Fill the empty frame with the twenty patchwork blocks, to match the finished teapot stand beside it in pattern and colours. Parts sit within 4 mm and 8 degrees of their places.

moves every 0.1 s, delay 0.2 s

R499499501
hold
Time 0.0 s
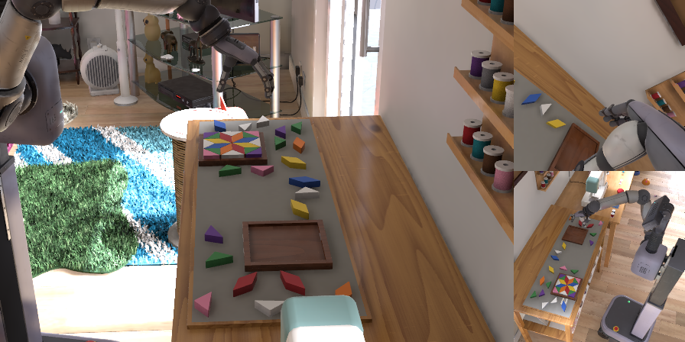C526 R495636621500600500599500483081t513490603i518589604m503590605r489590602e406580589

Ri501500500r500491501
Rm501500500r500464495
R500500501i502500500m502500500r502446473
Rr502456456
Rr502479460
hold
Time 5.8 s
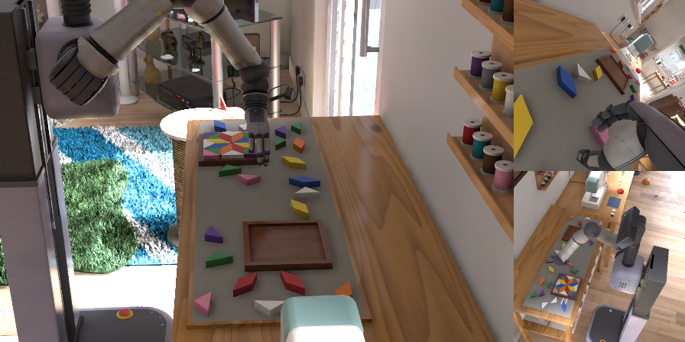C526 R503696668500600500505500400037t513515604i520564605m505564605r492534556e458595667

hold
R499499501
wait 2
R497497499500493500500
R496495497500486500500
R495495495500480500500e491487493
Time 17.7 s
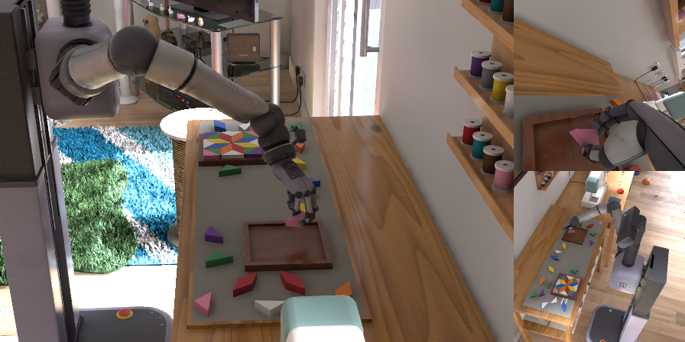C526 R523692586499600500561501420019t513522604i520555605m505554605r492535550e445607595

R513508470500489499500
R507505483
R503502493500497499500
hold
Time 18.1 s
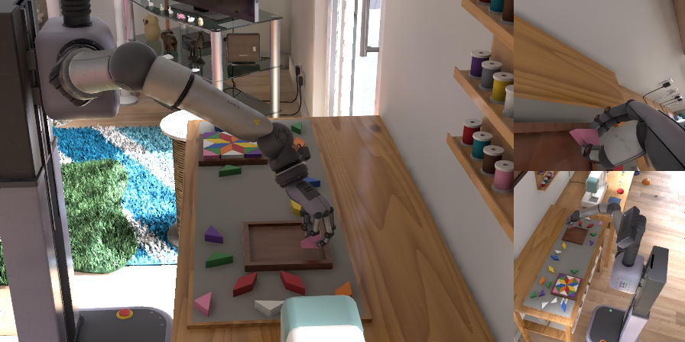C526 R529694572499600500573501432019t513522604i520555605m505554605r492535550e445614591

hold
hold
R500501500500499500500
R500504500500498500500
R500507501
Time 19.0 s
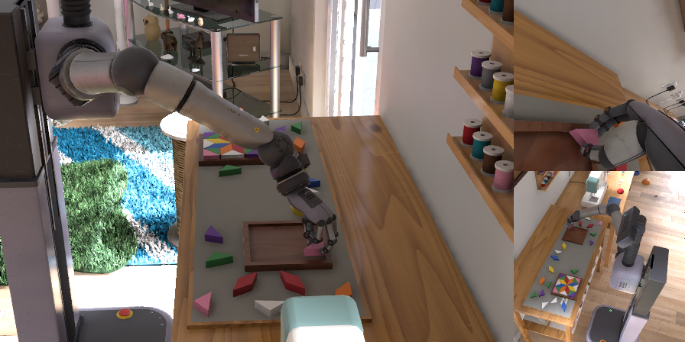C526 R530697571499600500575500434019t513522604i520555605m505554605r492535550e446616591

R501505499
R502503499
hold
hold
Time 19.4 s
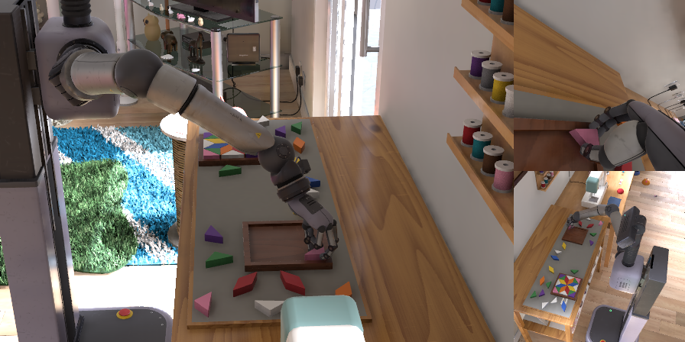C526 R530700571499600500575500434019t513522604i520555605m505554605r492535550e447617591

hold
hold
Rt500503500i500499500m500499500
Rt500501500i500501500m500500501
Rt500499500i500502500m500502500
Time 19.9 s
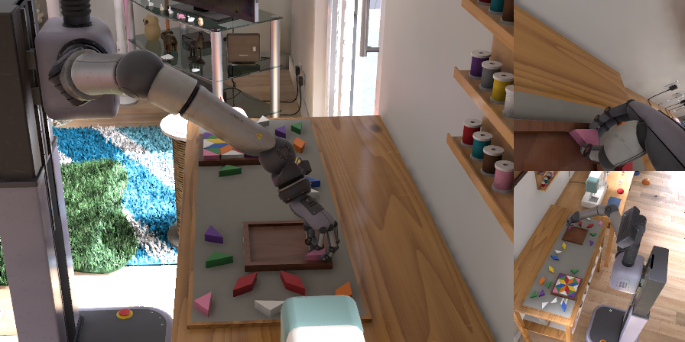C526 R530700570499600500575500434020t513522604i520554605m505554605r492535550e448618592

R500498501t500497500i500503500m500503500
R499496501t500496500i500504500m500504499
R499494501t500492500i500508500m500509500r500500501
R499490501i500509500m500509500r500499503
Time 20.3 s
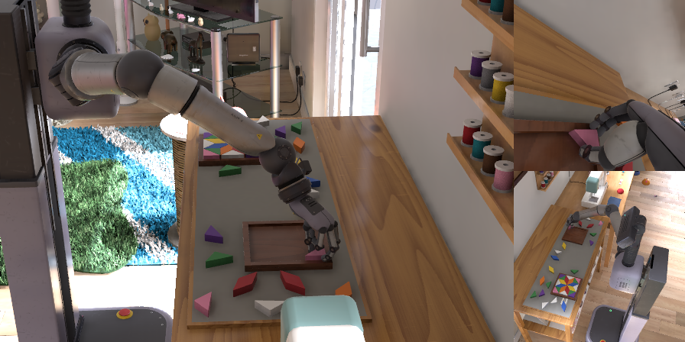C526 R531700570499600500575500434024t513520605i520557605m505557606r492535550e448618592

R499487502r500499504
R497485513500499500500e492493497
R493486527500498500500r500500502e490489497
R489489546500496500500e490484500
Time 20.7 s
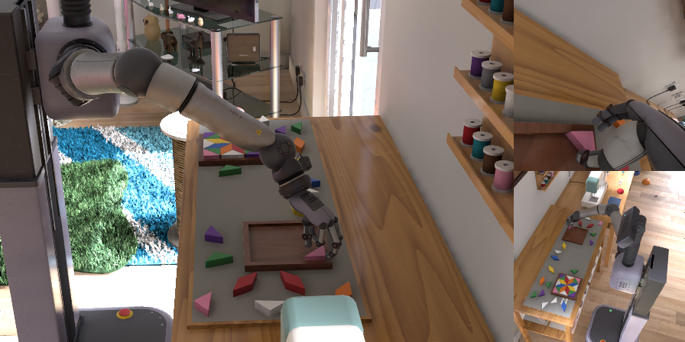C526 R530697570499600500575500434040t513513605i520566605m505566605r492534554e447617591

R485491561500495500500r500500501e493480504
R483494571500495500500e496480507
R481495575500495500500e499481509
R481496576500494500500e504483512
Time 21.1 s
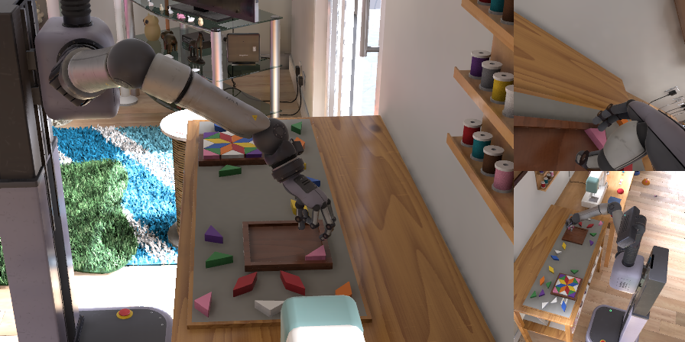C526 R527694584500600500578500437041t513512605i520566605m505566605r492534555e444612591

R481496576500494500500e508484515
R481496577500494500500e512486518
R481497577500494500500
R481498577500494500500
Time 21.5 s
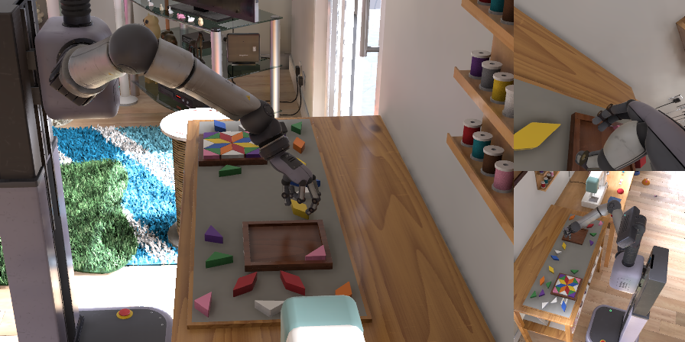C526 R522693607500600499582500442041t513512605i520566605m505566605r492534555e445606595

R481498577500494500500
R481498577500494500500
R481499577501494501500
R481499577501494501500e524494540
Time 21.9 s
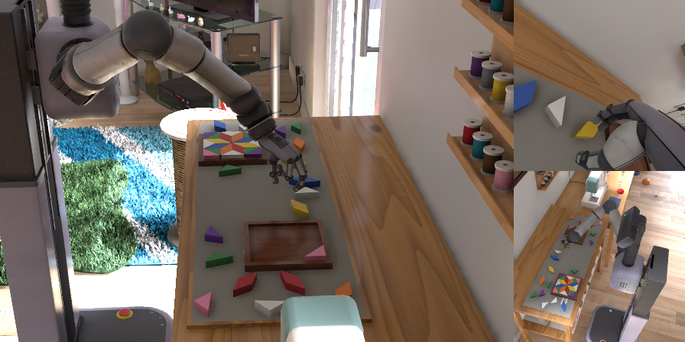C526 R516692631500600499585499447041t513512605i520566605m505566605r492534555e450602603

R481500577501494501500e524496543
R481500577500494500500e523498546
R481500577500494500500
R481501577500494500500
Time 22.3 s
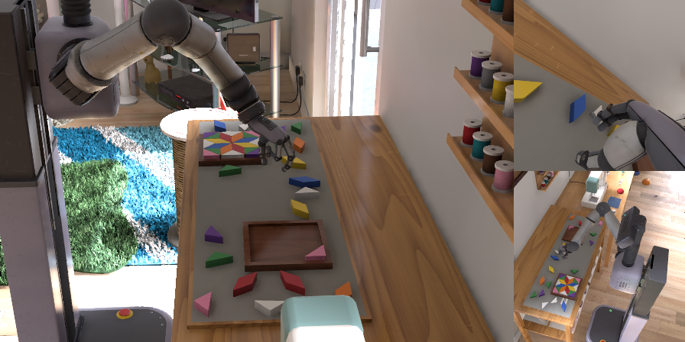C526 R510692655500600499588500453041t513512605i520566605m505566605r492534555e458599615

R481501577500494500500
R481502577501494500500e515506556
R480502577501493500500e512509556
R481503577501494500500e509512556
